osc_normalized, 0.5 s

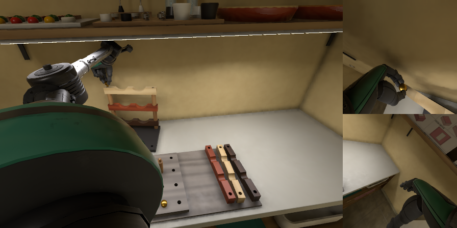R 464 -92 423, 0 0 -100, 100 0 0, 96, tips 15 -12 123, 21 106 124, 4 106 125, -13 107 122, -28 104 102. L 225 898 309, -4 13 -99, 28 -95 -14, 15, tips 15 -32 124, 23 -63 125, 6 -61 125, -10 -43 56, -22 -42 51. Base. Head 56 33. Camera 58 74 615, 47 69 -55, 82 -57 -1

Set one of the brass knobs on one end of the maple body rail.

[0.000, 0.000, 0.000, 0.000, 0.000, 0.000, -1.00, 0.000, 0.000, 0.000, 0.000, 0.000, 0.000, 0.000, 0.000, 0.000, 0.000, 0.000, 0.000, 0.000, 0.000, 0.000, -0.010, 0.009, -0.053, -0.094, -0.006, -0.095, 0.99, 0.000, 0.000, 0.000, 0.000, 0.000, 0.000, 0.000, 0.000, 0.000, 0.000, 0.000, 0.000, 0.000, 0.000, 0.000, 0.000, 0.000, 0.000, 0.000, 0.000]
